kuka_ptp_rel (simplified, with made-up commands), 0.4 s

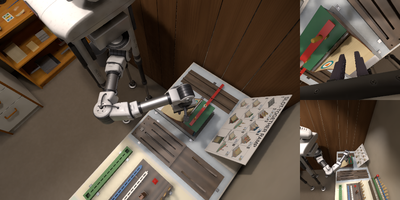R joints 54 94 -81 116 -82 96 -91, 676 34 156, 1 0 -100, -44 -90 0, 22. Torso joints 645. Base. Camera 871 -258 1106, -35 20 -91, 67 74 -9

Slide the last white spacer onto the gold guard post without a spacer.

PTP_REL {A1 14.73, A2 -4.04, A3 -3.07, A4 8.94, A5 -4.17, A6 -1.42, A7 -17.84}
